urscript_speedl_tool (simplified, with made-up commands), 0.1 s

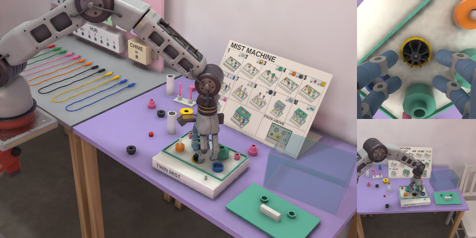R 101 807 1101, -1 100 -1, -23 1 97, 44, tips 19 -29 147, 18 31 146, -18 28 146, -18 -28 146. Base. Camera 1634, 1 53 85, 100 -3 0

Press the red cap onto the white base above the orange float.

speedl(in_tool([0.063, 0.113, -0.136, 0.00, 0.00, 0.17]), a=5)
rq_move(171)
set_thumb([0.000, 0.000, 0.000])
set_index([0.000, 0.000, 0.000])
set_middle([0.000, 0.000, 0.000])
set_ring([0.000, 0.000, 0.000])
set_base([0.000, 0.000, 0.00])
